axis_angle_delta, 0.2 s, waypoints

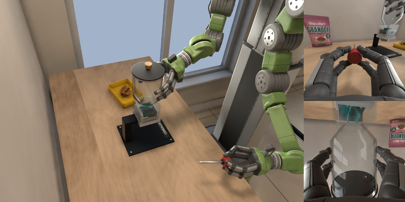R 553 59 1029, 91 16 -37, -17 98 0, 103, tips 18 -61 148, 18 58 147, -18 58 147, -18 -60 147. L 389 363 869, 93 -36 0, -36 -93 0, 10, tips 20 13 145, 18 -13 146, -18 -10 145, -18 12 145. Base. Camera 848 670 1559, -34 -67 -66, -91 41 5

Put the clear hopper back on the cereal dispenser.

right position: 0.0 0.0 -0.6; rotation: 0.14 -0.96 0.24 0.1; gripper: 8.8; thumb: 0.0 0.7 0.1; index: 0.0 -1.4 0.1; middle: 0.0 -1.5 0.1; ring: 0.0 1.9 0.2
left position: 0.0 0.0 0.0; gripper: 0.0; thumb: -0.2 -1.7 -0.8; index: 0.0 2.8 -1.5; middle: 0.0 2.5 -1.4; ring: 0.0 -2.6 -1.4
base: 0.0 -0.1 0.0
